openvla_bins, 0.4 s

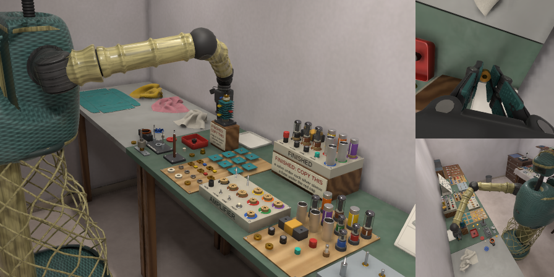R 76 -100 2167, -2 93 38, 84 -19 51, 19. Base. Camera 819, 2 -92 -38

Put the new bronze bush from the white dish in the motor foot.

60 141 92 128 128 128 22 128 128 128
